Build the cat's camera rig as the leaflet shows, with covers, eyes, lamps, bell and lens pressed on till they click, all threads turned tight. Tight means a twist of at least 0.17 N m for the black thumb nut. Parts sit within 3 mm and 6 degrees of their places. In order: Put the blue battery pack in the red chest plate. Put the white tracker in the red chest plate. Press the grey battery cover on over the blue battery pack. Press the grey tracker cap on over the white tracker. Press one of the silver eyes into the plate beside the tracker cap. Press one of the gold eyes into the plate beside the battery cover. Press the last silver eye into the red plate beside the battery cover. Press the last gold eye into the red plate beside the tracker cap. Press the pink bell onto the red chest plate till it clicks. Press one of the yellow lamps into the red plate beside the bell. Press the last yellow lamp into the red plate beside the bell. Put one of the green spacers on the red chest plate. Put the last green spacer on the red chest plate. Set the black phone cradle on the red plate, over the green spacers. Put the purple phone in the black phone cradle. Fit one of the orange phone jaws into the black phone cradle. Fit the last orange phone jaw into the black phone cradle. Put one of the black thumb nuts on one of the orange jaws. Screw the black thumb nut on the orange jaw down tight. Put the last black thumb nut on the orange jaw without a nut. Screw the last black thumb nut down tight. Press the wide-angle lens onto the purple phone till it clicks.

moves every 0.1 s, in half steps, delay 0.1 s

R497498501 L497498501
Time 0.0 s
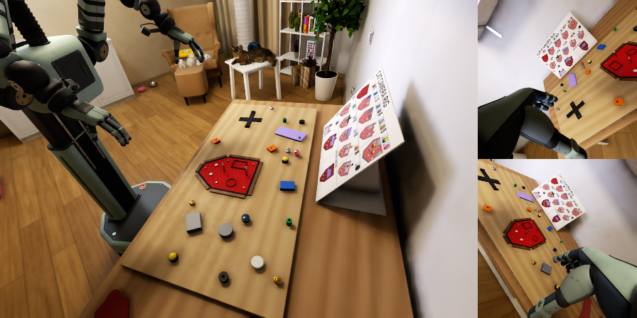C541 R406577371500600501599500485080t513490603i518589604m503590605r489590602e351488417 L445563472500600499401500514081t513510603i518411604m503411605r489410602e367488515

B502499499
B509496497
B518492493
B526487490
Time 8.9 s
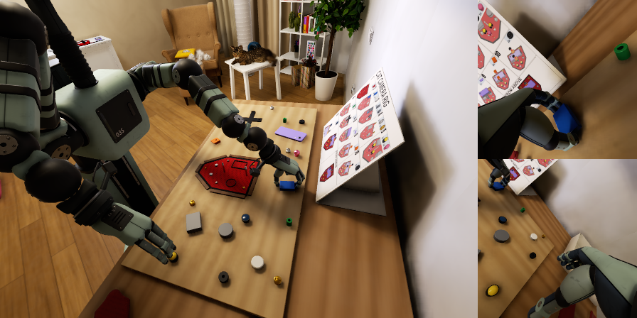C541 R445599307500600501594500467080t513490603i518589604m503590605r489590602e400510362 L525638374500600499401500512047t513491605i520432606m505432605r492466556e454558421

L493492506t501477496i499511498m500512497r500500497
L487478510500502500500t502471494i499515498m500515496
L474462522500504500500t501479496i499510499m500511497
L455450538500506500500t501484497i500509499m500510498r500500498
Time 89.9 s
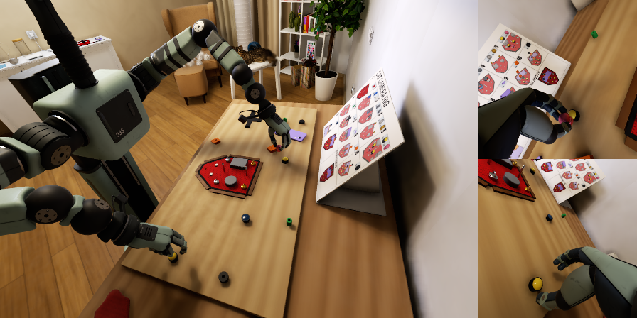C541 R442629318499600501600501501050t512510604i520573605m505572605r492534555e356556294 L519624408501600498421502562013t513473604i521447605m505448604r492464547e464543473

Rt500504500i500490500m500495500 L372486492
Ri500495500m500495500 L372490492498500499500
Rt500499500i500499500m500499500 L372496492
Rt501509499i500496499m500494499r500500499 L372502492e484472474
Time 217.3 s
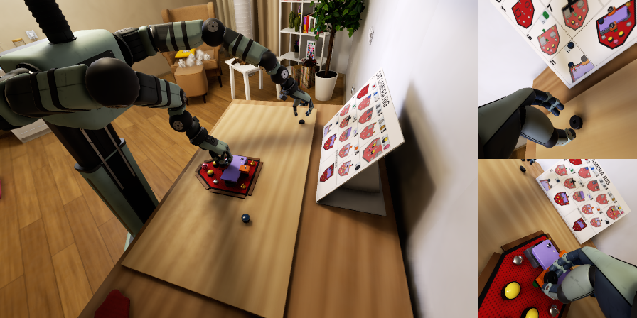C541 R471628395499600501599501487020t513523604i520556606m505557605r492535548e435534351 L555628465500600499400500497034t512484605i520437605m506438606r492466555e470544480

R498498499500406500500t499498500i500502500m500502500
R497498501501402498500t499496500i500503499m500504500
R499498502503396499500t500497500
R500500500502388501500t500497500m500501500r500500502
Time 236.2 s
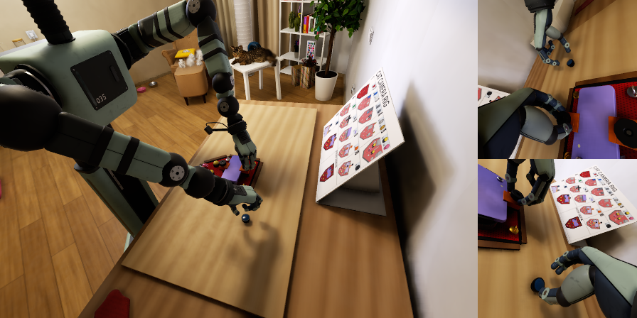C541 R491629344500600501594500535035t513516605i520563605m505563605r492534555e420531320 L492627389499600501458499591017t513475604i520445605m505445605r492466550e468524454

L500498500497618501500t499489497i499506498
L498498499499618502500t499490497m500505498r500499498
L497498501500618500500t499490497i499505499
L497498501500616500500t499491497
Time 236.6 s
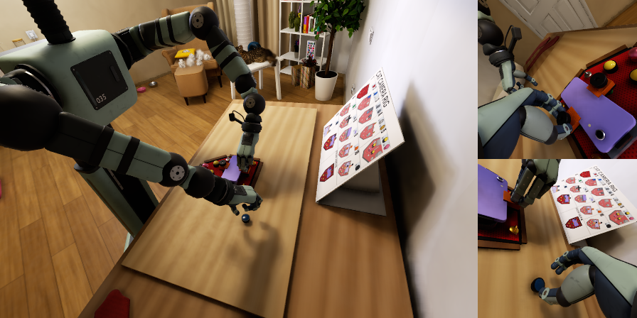C541 R491629344500600501594500535035t513516605i520563605m505563605r492534555e420531320 L492627389500600501543500590018t513475604i520445605m505445605r492466548e469531451

L497500501500610500500t499490497r500499499
L496500500500592500500e475592443
L496498500500568500500t499492498i499505499m500504499
L495498502500516500500t500497500i500502500m500502500
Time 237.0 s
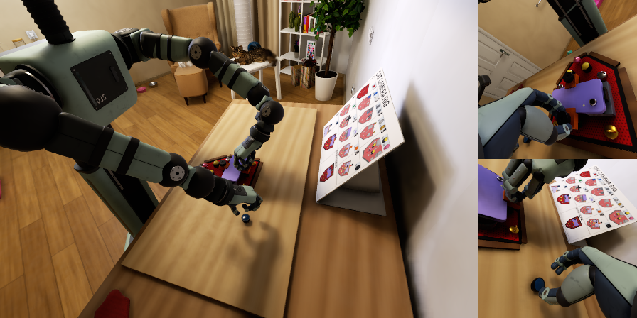C541 R491629344500600501594500535035t513516605i520563605m505563605r492534555e420531320 L493627389500600500593500536018t513475604i520445605m506445605r492464547e465549438

L497498503501464498500t500501500i500499500m500499500r500501501
L498500506501422498500
L498498506498396499500t501501500i500499500
L499496504498386499500i500499500m500499500e515424560
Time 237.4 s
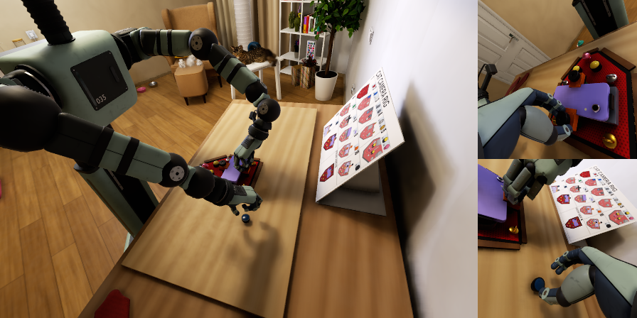C541 R491629344500600501594500535035t513516605i520563605m505563605r492534555e420531320 L492627389501600501576499565021t512477604i520443605m506443605r492465547e467543441

L499496502498384499500t500503500i500497500m500498500
L499498502500384500500i500496500m500497500
L497498501500384500500
L497498501498384499500t500502500i500499500r500500501
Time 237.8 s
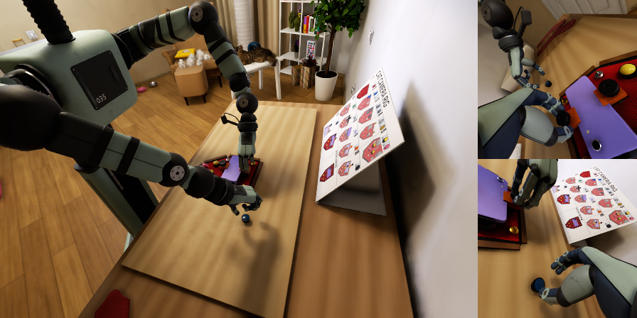C541 R491629344500600501594500535035t513516605i520563605m505563605r492534555e420531320 L492627389499600501498499600027t513479604i520440605m506440605r492465548e468528453

L497498501499386497500t500502500r500501504
L497498501501390498500r500501505
L498500499501394498500t500500501i500501500m500501500r500501507
L499500497501394498500t500496500i500505500m500504500
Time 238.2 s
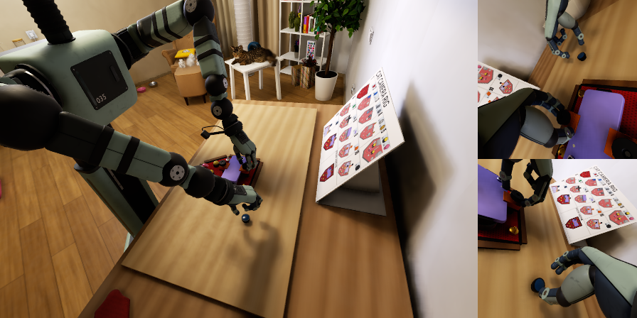C541 R491629344500600501594500535035t513516605i520563605m505563605r492534555e420531320 L492627390499600500423499564029t512481604i520439605m506440605r492466552e467523450

L499498497501392498500t500495500i500506500m500505500
L498498499501404498500t500498500i500501500m500501500
L497500501501422498500t501490497i499504498m499504498r500499499
L497500501500464500500t502481494i498508497m499507497r500500497
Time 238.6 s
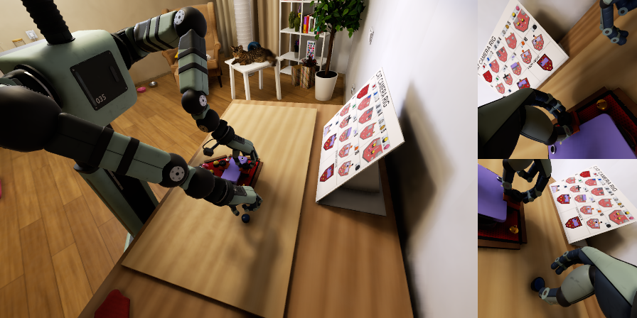C541 R491629344500600501594500535035t513516605i520563605m505563605r492534555e420531320 L492627389500600499400500496022t512478605i520443605m506443605r492467556e462529433

L497500501500520500500t503476491i498512497m499511496
L501498503500566500500t504474490i498514496m500511496r500500497e524476554
L501498503500594500500
L501498503500604500500t503478491i499513496m500508497r500500498
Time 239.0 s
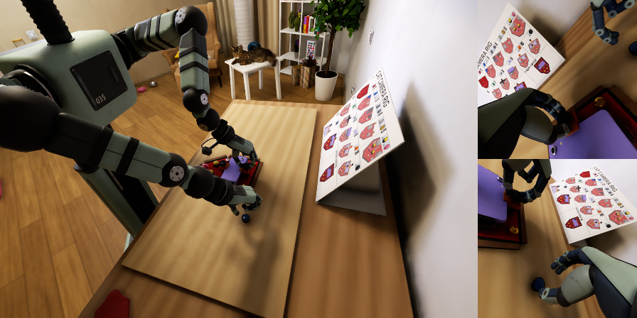C541 R491629344500600501594500535035t513516605i520563605m505563605r492534555e420531320 L492627389499600500402499519015t512474604i519445605m505447604r492466552e462528435

L499498502500606500500t502482493i499510497m500505498r500500498
L499498502499608502500t501489496i500506498m500502499r500500498
L499498502497612501500t500493498i499505499m500501500r500500498
L497498501497616501500t500495499i499505499m500501500r500499498
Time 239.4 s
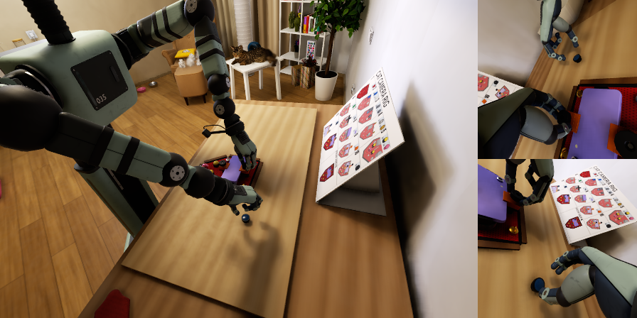C541 R491629344500600501594500535035t513516605i520563605m505563605r492534555e420531320 L492627389499600501445499584016t513474604i520443605m505446604r492466550e467523451

L498498499500618500500t500495499
L497500501500618500500t500495499r500499499
L497500501499616502500r500499499
L497500501499614502500
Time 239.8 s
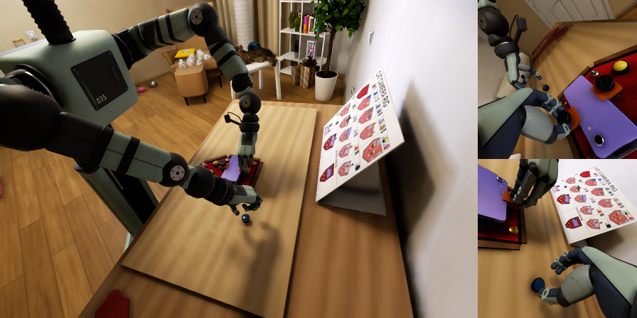C541 R491629344500600501594500535035t513516605i520563605m505563605r492534555e420531320 L493627389500600500530500595018t513475604i520443605m505446605r492465548e468529451

L495500502500612500500
L495500502501604498500i500505499e482594443
L495498502502586501500
L494498504501562503500
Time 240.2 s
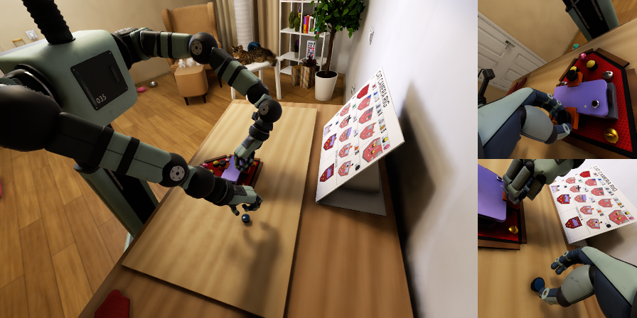C541 R491629344500600501594500535035t513516605i520563605m505563605r492534555e420531320 L493627389501600500590499544018t513475604i520443605m505446605r492465548e466546440

L496498505500532500500
hold
Lt499496499i499504499m500501500
Lr500500501
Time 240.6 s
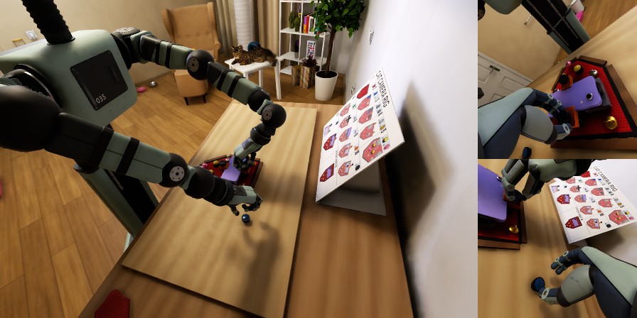C541 R491629344500600501594500535035t513516605i520563605m505563605r492534555e420531320 L493627389500600500597500524018t512475604i520444605m505446605r492465548e463556434

L496498505500492500500t500497499i500503499
L495498507500468500500t500499500i500501500m500501500r499500500
L497498507501440498500t501500500i500499500m500500499r500500499
L497498507500414500500t501500500m500499500
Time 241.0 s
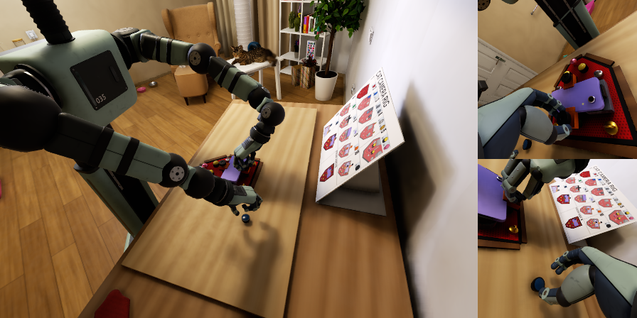C541 R491629344500600501594500535035t513516605i520563605m505563605r492534555e420531320 L493627389501600500592499540019t511476604i520443605m505445605r491465548e464552436

L496498505499396502500t502501500i500499500m500499500
L497498503500386500500t502501500i500498500m500499500
L497496503498384499500t501504500i500496500m500497500
L497496503498384499500i500496500m500496499e501450546
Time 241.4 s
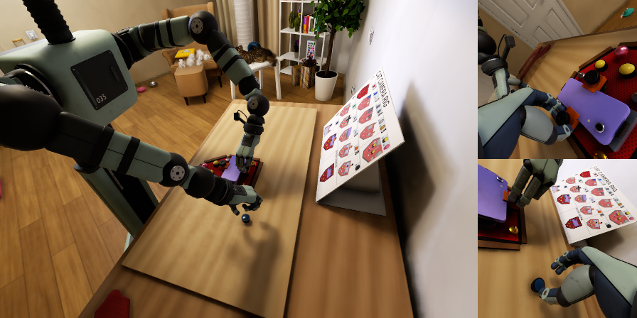C541 R491629344500600501594500535035t513516605i520563605m505563605r492534555e420531320 L492627389500600501536499593022t512477604i520441605m505443605r492465547e468533447

L499498502500386500500t500504500i500498500m500497500r500500501
L499498502501386498500r500501504
L497498501501386498500i500501500r500502505
L498498499501390498500t500501500r500502505
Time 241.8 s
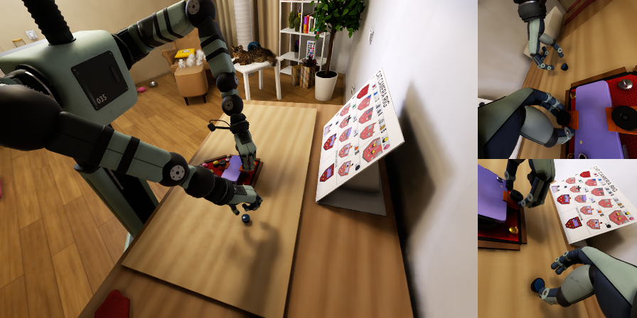C541 R491629344500600501594500535035t513516605i520563605m505563605r492534555e420531320 L492627390499600500451499587030t512481604i520439605m505439605r492465550e467524453

L499498497501394498500t500499500i500502500m500501500r500500505
L499500497501394498500t500495500i500505500m500504500e481530422
L499500497501394498500i500505500m500504500
L498500499501406498500i500505500m500504500
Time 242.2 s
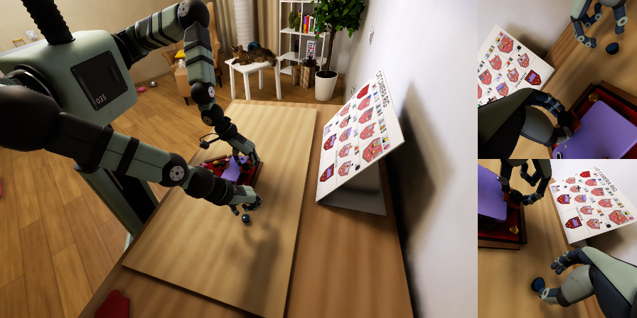C541 R491629344500600501594500535035t513516605i520563605m505563605r492534555e420531320 L492627389499600499403499525024t512479604i520442606m505442605r492466555e464525441

L496500500501428498500t501494499i500503499m500502499
L496500500501476498500t503483495i499508498m500507498r500500498
L499500502500530500500t504474489i498513495m500511495
L500498504500572500500t503479492i498512496m500510496r500500497
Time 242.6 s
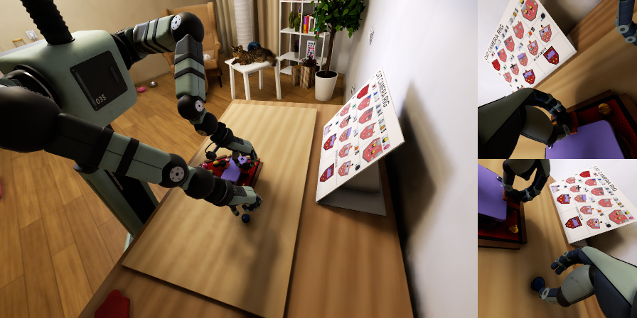C541 R491629344500600501594500535035t513516605i520563605m505563605r492534555e420531320 L492627389500600499400500491018t512475604i520445605m505445604r492466555e460531429

L500500504500598500500t501485495i498510497m500508497
L500500504500606500500t500484495r500500498
L499498504499606502500r500500498
L499498502499608502500t500486496i499509498m500506498r500500498e519502566
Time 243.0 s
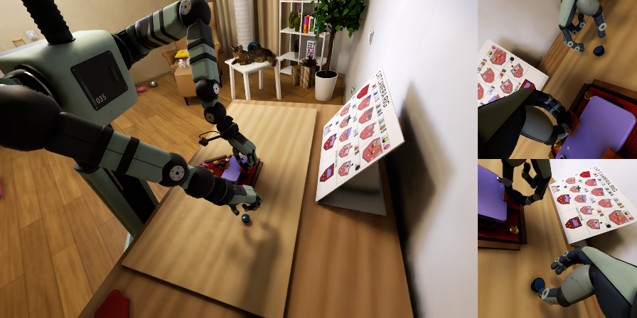C541 R491629344500600501594500535035t513516605i520563605m505563605r492534555e420531320 L492627389500600500419500558017t513475604i520445605m505445604r492466552e465523444

L499498502500614500500t499488496i499508498r500500498
L499498502498618499500t499489497i499507499m500505499r500500498
L499498502498618499500t499491498i499506499m500504499r500500498
L500498500500618500500t499492498r500499498
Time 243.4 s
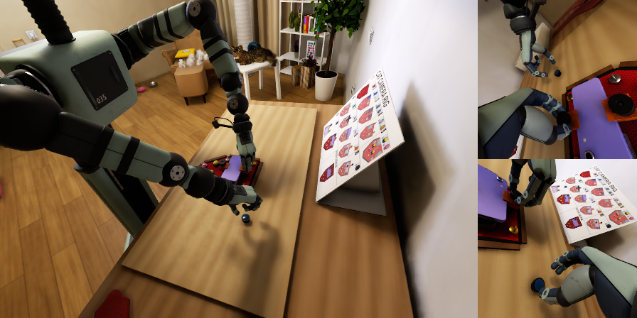C541 R491629344500600501594500535035t513516605i520563605m505563605r492534555e420531320 L492627389500600500490500599018t512475604i520445606m505445605r492466549e468525453

L500500500500618500500t499494498i500504498m500503499
L497500501500616500500t499496499i500503499m500502500
L497500501500614500500t499497499i500502499m500501500
L497500503500604500500t499494499i499504499m500503499r500500501e483600446
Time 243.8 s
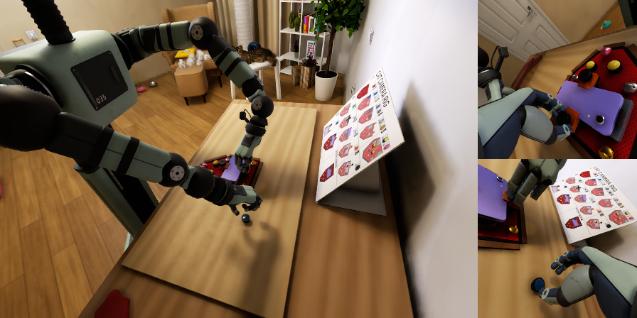C541 R491629344500600501594500535035t513516605i520563605m505563605r492534555e420531320 L492627389500600500569499572019t512476604i520445605m505445605r492465548e468537445

L497500503500584500500t499492498i499505499r500499500
L497498503500546500500t499496499i499503499m500502499
L497498503500490500500t500501500i500501500m500501500r500500499
L499498504501442498500i500499500m500499500r500501500
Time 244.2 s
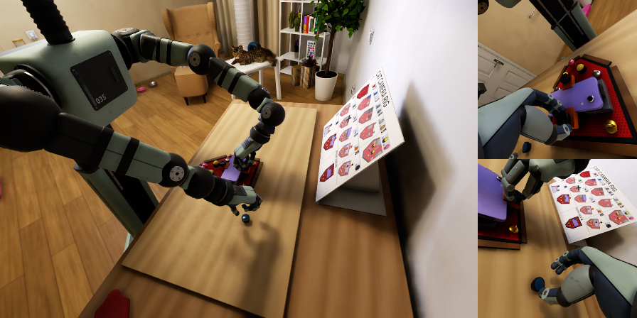C541 R491629344500600501594500535035t513516605i520563605m505563605r492534555e420531320 L492627389500600500594500533019t512476604i520445605m505444605r492464548e464553436

L498496506500412500500t500501500
L497496503500394500500t500501500i500499500m500499500
L499498502500386500500t500502500i500499500m500499500
L499498504498384499500t500504500i500496500m500496500
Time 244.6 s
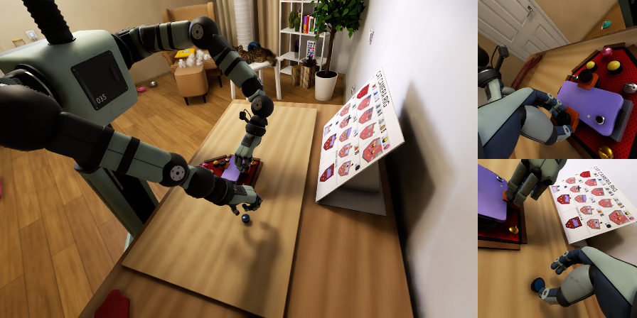C541 R491629344499600501594500535035t513516605i520563605m505563605r492534555e420531320 L492627389500600501552499585022t512477604i521443606m505443605r492465548e468537445

L497496503498384499500m500497500
L497496501500386500500
L497500501501386498500r500501503
L498500499501388498500t501501500r500501505
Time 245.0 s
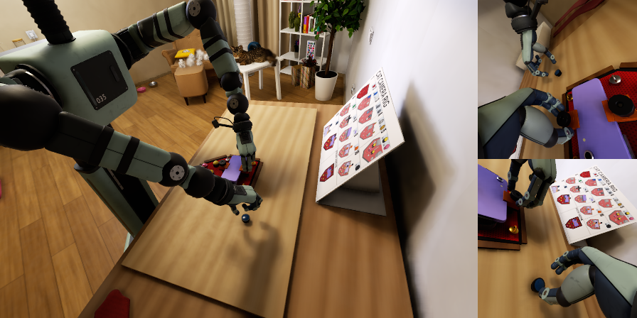C541 R491629344500600501594500535035t513516605i520563605m505563605r492534555e420531320 L492627390499600501467499594029t512481604i521439606m505440605r492465548e468524453

L498498499499392497500
L498498499499394497500t501498500i499503500m500502500r500500505
L498500499501394498500t500495500i499506500m500505500
L499500497501394498500
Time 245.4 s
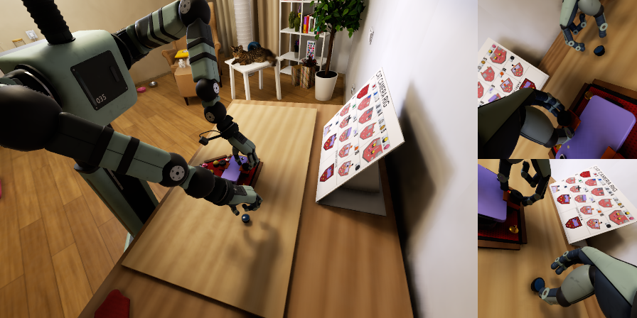C541 R491629344500600501594500535035t513516605i520563605m505563605r492534555e420531320 L492627390499600499409500541027t513480604i520441606m505441605r492466554e465523444

L496500499501410498500t500499500i500501500m500501500
L497500501500436500500t501492498i500504499m500503499r500500499
L497500501500486500500t502481494i499510497m499508497r500500497
L499500502502540501500t503473489i498515495m499513494
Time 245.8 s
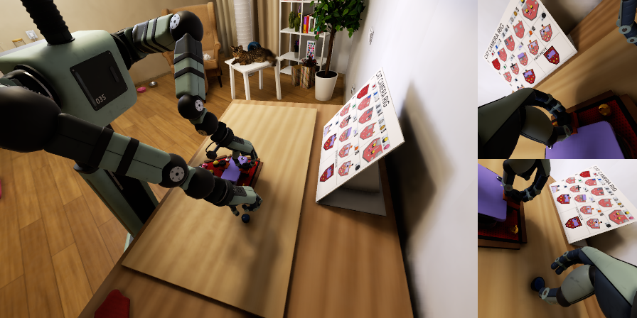C541 R491629344500600501594500535035t513516605i520563605m505563605r492534555e420531320 L492627389500600499401500486019t512476604i520445605m505445605r492466555e460530429

L500500504500580500500t503476491m499511495
L500500504500600500500t503480493i498512496m500509497r500500498
L499500504500606500500t502482494i499510497m500507498r500500498
L499498502500606500500t501486496i499509498m501505499r500500498
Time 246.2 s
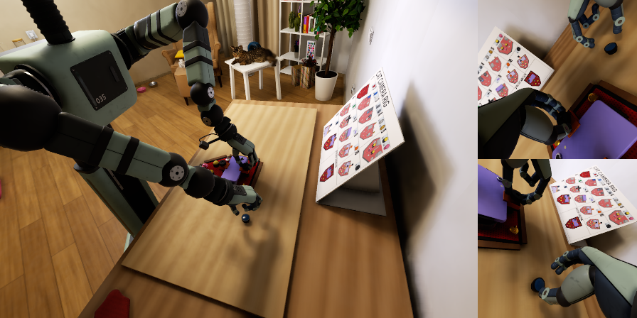C541 R491629344500600501594500535035t513516605i520563605m505563605r492534555e420531320 L492627389500600500411500545016t513475604i519445605m505447604r492466552e463524439

L499498502499608502500t500489497i500507498m500503499r500500498e521508562
L499500502499614502500t499492498i499506499m500502499r500500498
L499500502497618501500t499495499i499504499m500501500r500500498
L499500502498618499500t499497499r500499499
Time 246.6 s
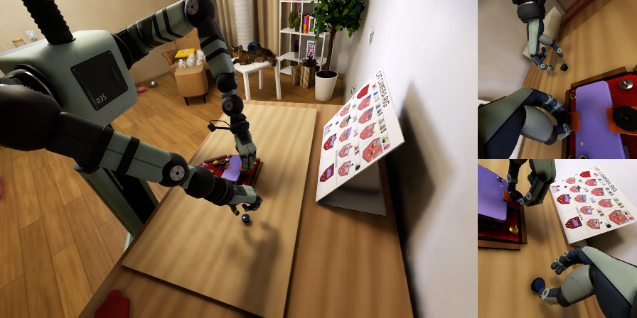C541 R491629344500600501594500535035t513516605i520563605m505563605r492534555e420531320 L492627389499600501473499596018t513475604i520445606m505446605r492466549e467523452

L497500501500618500500t499497499i500503499m501500500
L497500501500618500500t499498499r500499501
L497500501500616500500t499496499i500504499m500501499
L497500503502612501500t500493499i499505499m500503499
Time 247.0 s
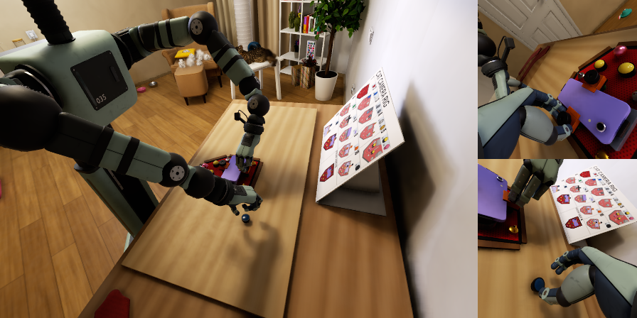C541 R491629344500600501594500535035t513516605i520563605m505563605r492534555e420531320 L492627389500600500557500582019t513476604i520445605m506445605r492465549e468534447

L497500503502598501500t500489497i499507498m500504498r500500499e476602452
L497500503500578500500t500488497i499508498m500505498
L497500503500548500500t500490497r500499498
L497498503500520500500t500491498
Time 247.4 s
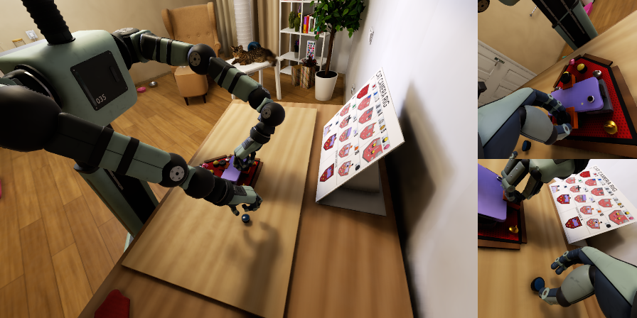C541 R491629344500600501594500535035t513516605i520563605m505563605r492534555e420531320 L493627389500600500596499529017t512475604i520445605m506446605r492465548e464553436

Lt500492498i499507498m500504499
hold
Lt500494498i499505498m500503499
L496498505501482498500t500497499i500503499m500502499
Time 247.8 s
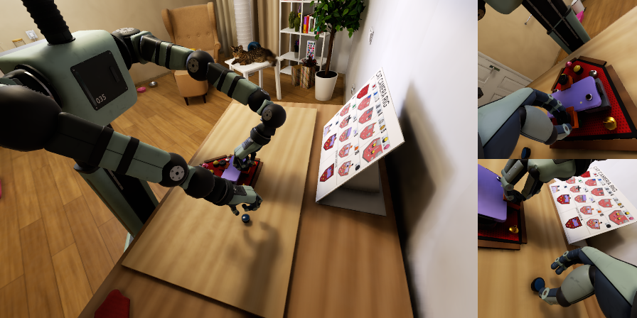C541 R491629344500600501594500535035t513516605i520563605m505563605r492534555e420531320 L493627389500600500597500524018t512475604i520445605m506445605r492464547e462557434

L496498505500456500500t500500501i500500501m500500499
L498496506500430500500t501500500i500499500m500499500
L499496504500406500500t501500500
L497496503498392499500t501501499i500499499m500499500
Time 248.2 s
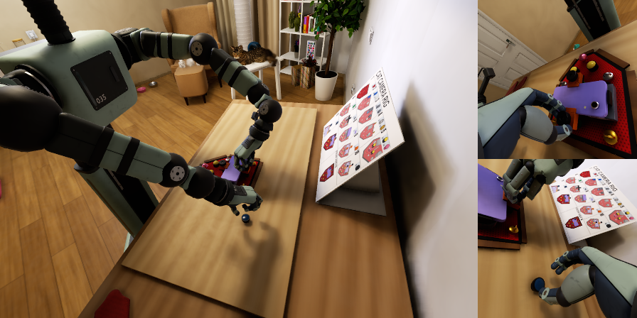C541 R491629344499600501594500535035t513516605i520563605m505563605r492534555e420531320 L493627389500600501580499560020t511476604i521443606m506444605r492464547e466547440

L497496503498386499500t501502500i500498500m500499500
L497496503500384500500t501504500i500495500m500496500e499434534
L497498503500384500500m500497500
L499498502499384497500i500498500r500501503
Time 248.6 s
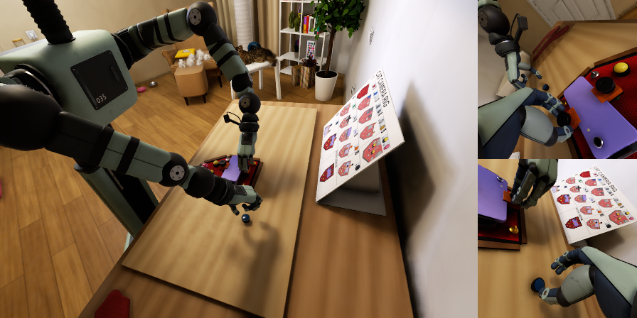C541 R491629344500600501594500535035t513516605i520563605m505563605r492534555e420531320 L492627389499600501506499600026t512479604i521440605m506441605r492464547e468528450

L497498501499386497500t500502500r500502505
L497498501501388498500i499501500r500502506
L498500499501392498500
L499498497499394497500t500497500i500503500m499502500r500501504
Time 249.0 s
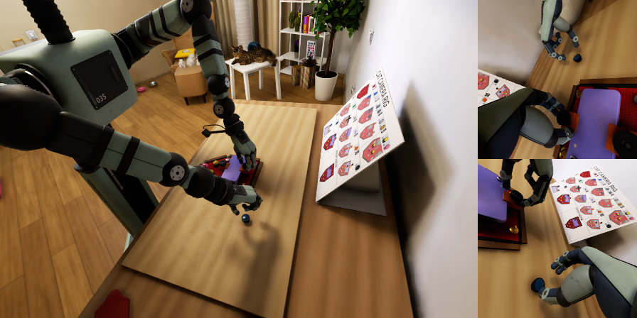C541 R491629344499600501594500535035t513516605i520563605m505563605r492534555e420531320 L492627390499600500428499570029t512481604i520439605m506440605r492466553e465521448

L499500497501394498500t500496500i500505500m499504500
L499502497501398498500t500496500
L498500499501412498500t501500500i500501500m500499500
L497498501500444500500t501490498i499505499m500504499r500499499
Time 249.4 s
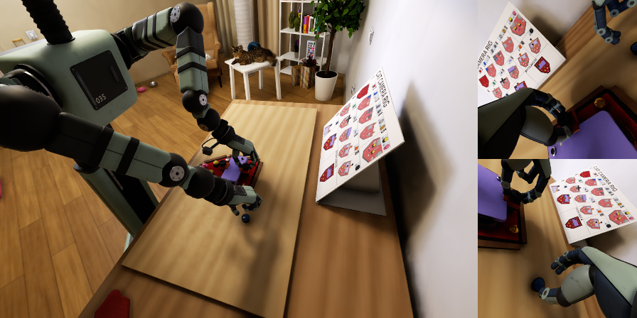C541 R491629344500600501594500535035t513516605i520563605m505563605r492534555e420531320 L492627389500600499400500501022t512478604i520444605m505443605r492467556e460526432

L497500501500498500500t503477492i499511497m500510496r500500498
L499502504500548500500t504468485i498516494m500516493r500500497
L500500504500584500500t503474489i498513495m500512495
L500500504500602500500t502474489i498514495m499513495r500500498
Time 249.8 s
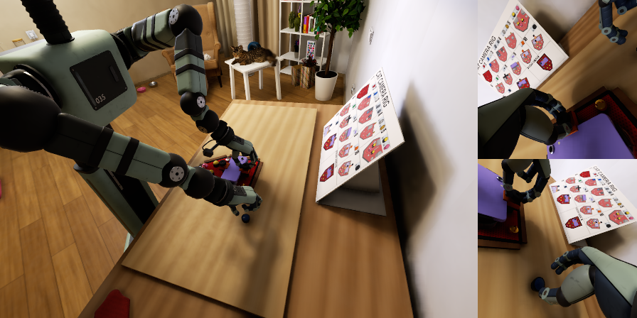C541 R491629344500600501594500535035t513516605i520563605m505563605r492534555e420531320 L492627389500600499401500511016t514474603i520446605m506445604r492466553e460527430

L500498504500608500500t501475490i498513496m499512496r500500498e529480585
L501498503500608500500t499480493i499511497m499509497r500500498
L499500502499610502500t498484495i499508498m500507498r500500498
L499498502499614502500t498488496i499506498m500505498r500500498
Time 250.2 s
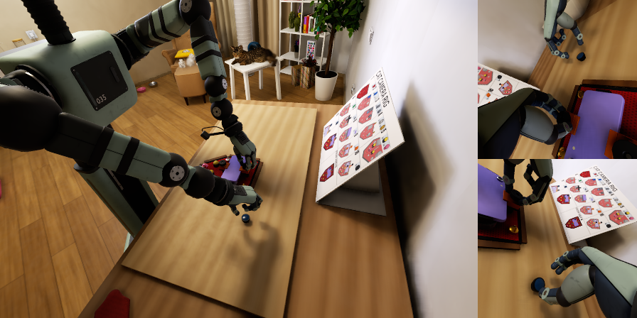C541 R491629344500600501594500535035t513516605i520563605m505563605r492534555e420531320 L492627389499600501438499579016t515474604i520445605m505445604r492466551e465521447

L499500502498616499500t498491498i499505499m500504499r500500498
L500500500498618499500t498494498i499503499m500503499r500499498
L500500500500618500500t498495498
L499500502500618500500
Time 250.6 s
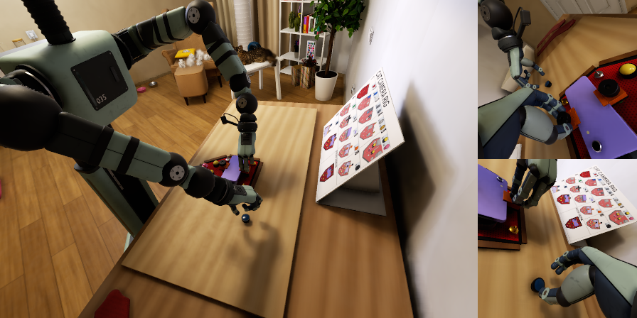C541 R491629344500600501594500535035t513516605i520563605m505563605r492534555e420531320 L492627389500600501520499598018t514475604i520445605m505445605r492466548e467527449

L499500502500616500500t498491498i500505499m500504499r500499499
L499500502500614500500t499486496i499508498m500506498e486610458
L497500501500598500500t500482494i499510497m500508497e477598454
L497500503500574500500t499486495i499508497m500507497r500499500
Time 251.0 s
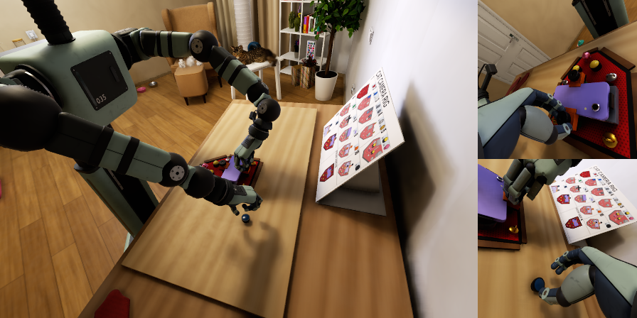C541 R491629344500600501594500535035t513516605i520563605m505563605r492534555e420531320 L493627389501600500587499550017t514474604i520445605m505445605r492465547e467545441

L497498503500524500500t499494498i500503499m500503499
L497496503500468500500t500501500i500499500m499500500r500501500
L499496504500428500500t500501500m500499500r500501500
L497496503500404500500t500501500i500499500m500499500
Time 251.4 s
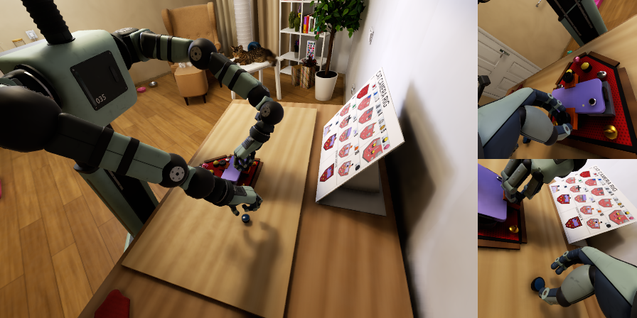C541 R491629344500600501594500535035t513516605i520563605m505563605r492534555e420531320 L493627389500600501588499548020t513476604i521444605m505444605r492465548e465550438

L497496503498390499500t501501500i500499500m500499500
L497496501498386499500t501503500i499497500m500498500e504426545
L497498501500386500500t501503500i499497500m500497500
L497500501500386500500m500498500
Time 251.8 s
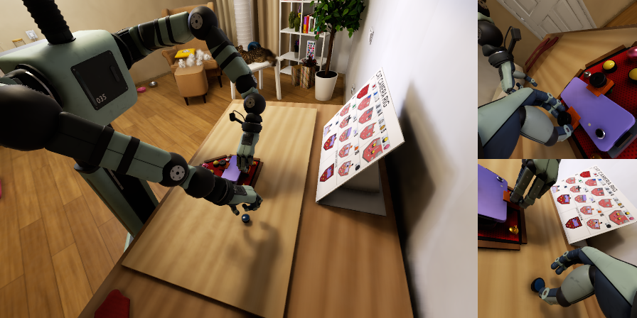C541 R491629344500600501594500535035t513516605i520563605m505563605r492534555e420531320 L492627389499600501524499597024t514478604i520442605m505442605r492465547e468531449

L497498501499386497500t499502500r500501503
L497498501501386498500t499502500m500499500r500501505
L496498500500388500500
L496500499499392497500r500500505
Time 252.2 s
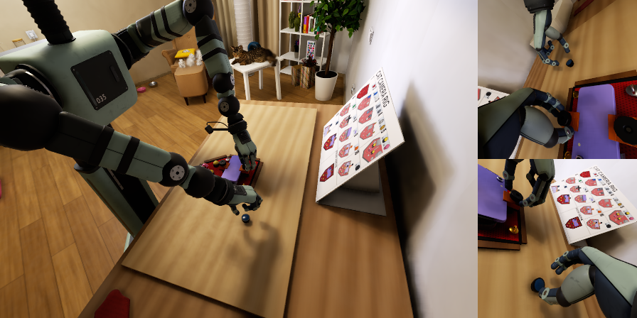C541 R491629344500600501594500535035t513516605i520563605m505563605r492534555e420531320 L492627390498600500441499581028t513480604i520440605m505440605r492466551e466522451

L499500497501394498500t499498500i500503500m501503500
L499502497501394498500t499497500i500504500m500504500
L498502499501400498500i500504500m500504500
L496502499501416498500t500497500i500503500m500504500
